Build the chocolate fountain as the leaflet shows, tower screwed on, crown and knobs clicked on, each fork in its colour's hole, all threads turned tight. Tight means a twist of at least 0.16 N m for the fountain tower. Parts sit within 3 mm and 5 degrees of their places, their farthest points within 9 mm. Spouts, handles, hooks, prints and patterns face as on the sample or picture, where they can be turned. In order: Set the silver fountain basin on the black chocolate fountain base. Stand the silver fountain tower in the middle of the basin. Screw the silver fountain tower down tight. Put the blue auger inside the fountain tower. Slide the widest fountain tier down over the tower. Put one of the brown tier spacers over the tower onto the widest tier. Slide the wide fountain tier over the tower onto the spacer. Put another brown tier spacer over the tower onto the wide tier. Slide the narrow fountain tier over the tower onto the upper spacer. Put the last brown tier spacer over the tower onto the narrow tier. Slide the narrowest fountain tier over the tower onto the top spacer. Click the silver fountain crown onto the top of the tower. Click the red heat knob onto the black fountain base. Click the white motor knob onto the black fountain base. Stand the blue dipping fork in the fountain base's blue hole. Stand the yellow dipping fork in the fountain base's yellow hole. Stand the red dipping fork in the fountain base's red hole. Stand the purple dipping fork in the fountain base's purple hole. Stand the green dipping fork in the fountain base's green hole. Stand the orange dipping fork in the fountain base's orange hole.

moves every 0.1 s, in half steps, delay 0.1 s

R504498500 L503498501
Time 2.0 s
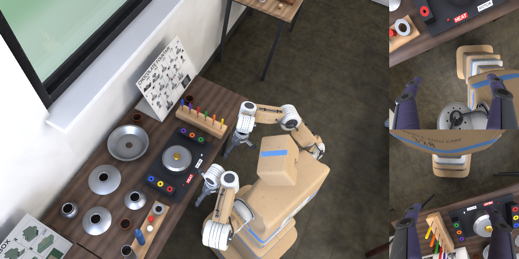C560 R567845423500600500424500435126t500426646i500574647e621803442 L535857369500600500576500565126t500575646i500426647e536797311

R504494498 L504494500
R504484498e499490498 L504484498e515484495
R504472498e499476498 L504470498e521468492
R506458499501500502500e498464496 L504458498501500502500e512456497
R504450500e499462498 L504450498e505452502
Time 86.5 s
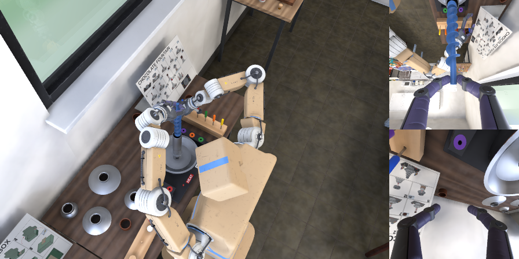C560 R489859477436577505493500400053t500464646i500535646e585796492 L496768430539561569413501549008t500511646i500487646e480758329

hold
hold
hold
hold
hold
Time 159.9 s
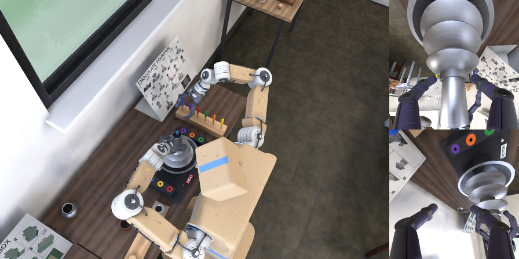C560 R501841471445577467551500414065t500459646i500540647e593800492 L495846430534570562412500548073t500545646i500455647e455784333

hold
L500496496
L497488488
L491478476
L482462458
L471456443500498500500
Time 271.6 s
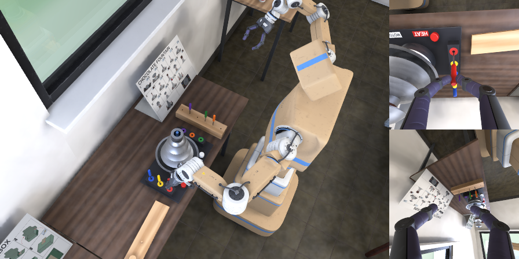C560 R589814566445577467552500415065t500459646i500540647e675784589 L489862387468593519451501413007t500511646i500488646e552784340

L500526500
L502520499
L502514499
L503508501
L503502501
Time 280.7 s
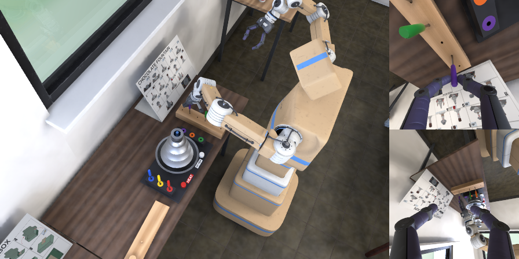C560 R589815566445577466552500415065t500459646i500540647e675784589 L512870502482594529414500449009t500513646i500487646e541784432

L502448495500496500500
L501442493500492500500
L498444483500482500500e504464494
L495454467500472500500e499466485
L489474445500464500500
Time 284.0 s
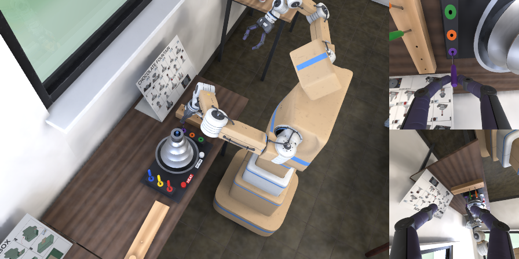C560 R589815566445577466552500415065t500459646i500540647e675784589 L504862474471595513452497413009t500513646i500487646e534776415

L499526498
L499528498
L501528497
L503522496e502508508
L503512496e503504510
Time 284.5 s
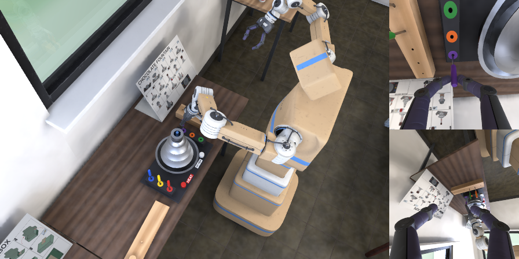C560 R589815566445577466552500415065t500459646i500540647e675784589 L504869474471595513452497413009t500513646i500487646e534781416

L502506499
L501504497
L501500497
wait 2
Lt500502499i500497499
hold
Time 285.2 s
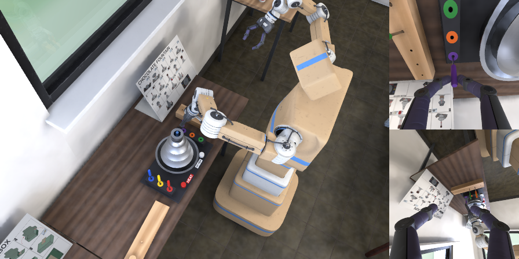C560 R589815566445577466552500415065t500459646i500540647e675784589 L504871474471595513452497413009t500513646i500487646e534782417

hold
Lt500503501i500497501
Lt500502501i500498501
Li500499501
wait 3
Lt500504500i500497500
hold
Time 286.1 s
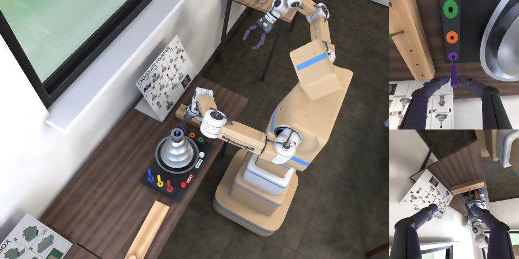C560 R589815566445577466552500415065t500459646i500540647e675784589 L504872474471595513452497413017t500517646i500483647e534782417

hold
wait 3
Lt500495500i500505500
L503498496
Li500505500
Lt500495500i500505500
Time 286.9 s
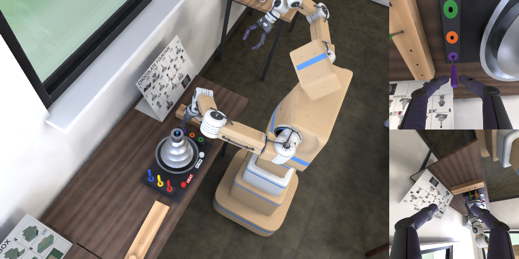C560 R589815566445577466552500415065t500459646i500540647e675784589 L504872474471595513452497413019t500518646i500482647e534782417

Li500505500
Lt500495500i500505500
Lt500499499i500503498
Lt500497498i500505497
Lt500496498i500507497
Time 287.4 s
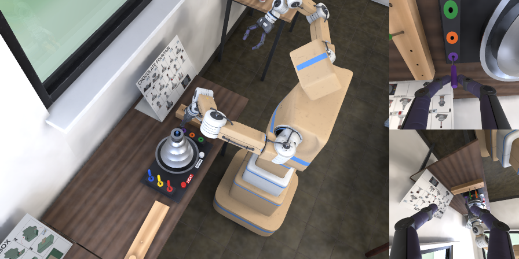C560 R589815566445577466552500415065t500459646i500540647e675784589 L504872474471595513452497413010t500514646i500487647e534782417

hold
hold
hold
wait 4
L502492495
L505486491504500503500
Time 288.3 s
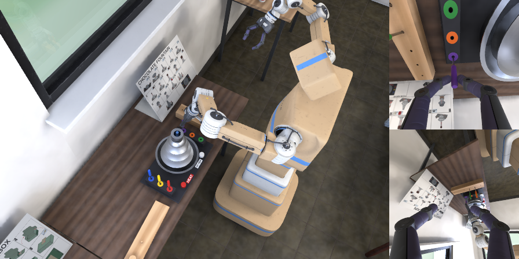C560 R589815566445577466552500415065t500459646i500540647e675784589 L504872474471595513452497413009t500513646i500488646e534782417

L505484491
hold
hold
hold
hold
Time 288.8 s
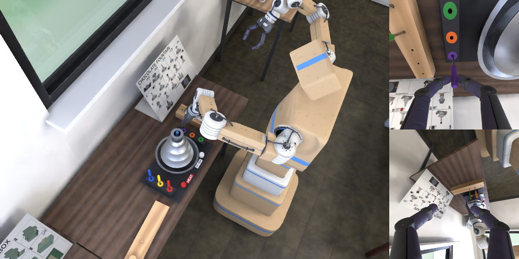C560 R589814566445577466552500415065t500459646i500540647e675784589 L504870473470594514452498413009t500513646i500488646e533780415

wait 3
L501500497
hold
L499502498501500502500
L500504500
L502506499
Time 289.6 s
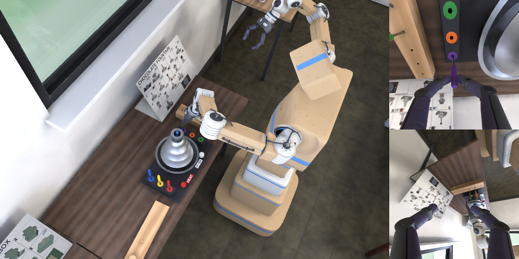C560 R589815566445577466552500415065t500459646i500540647e675784589 L504870473470594514452498412009t500513646i500488646e533781415

L501506497
L501504497
L501502497
hold
hold
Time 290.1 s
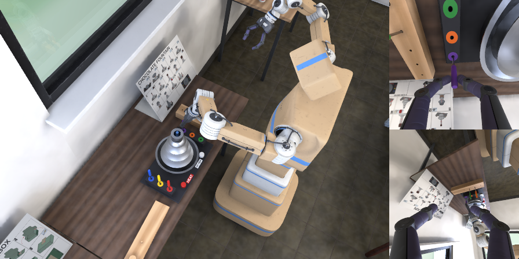C560 R589815566445577466552500415065t500459646i500540647e675784589 L504872474469594515452498413009t500513646i500488646e533782415

hold
Lt500501500i500498500
hold
Lt500502500i500498500
Li500498500
Lt500502500i500498500
Lt500502500
Lt500502500
Lt500502500
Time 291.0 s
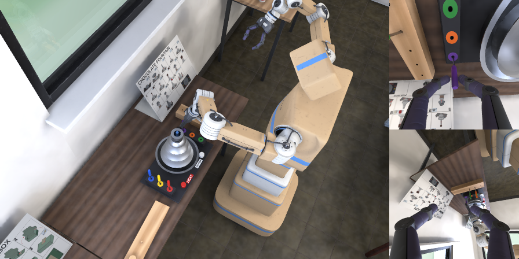C560 R589815566445577466552500415065t500459646i500540647e675784589 L504872474469594514452498413016t500517646i500484646e533782415

hold
hold
Lt500502500i500496500
Lt500502500
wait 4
Lt500495500i500505500
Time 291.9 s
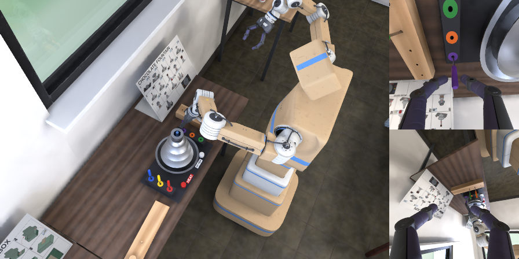C560 R589815566445577466552500415065t500459646i500540647e675784589 L504872474469594514452498413024t500520646i500480647e533782415

L500498496
Lt500495500i500505500
Lt500495500i500505500
Lt500495500i500505500
Lt500495500i500505500
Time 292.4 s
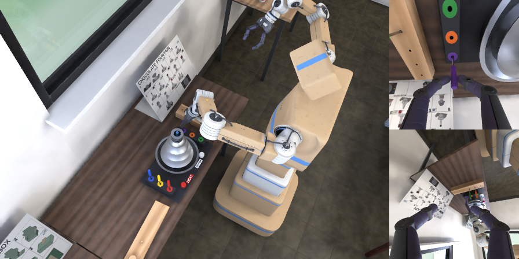C560 R589815566445577466552500415065t500459646i500540647e675784589 L504872473469594515452498413012t500514646i500486647e533782415

Lt500498499i500504498
Lt500498498i500506497
hold
Lt500495498i500506498
Lt500495499
hold
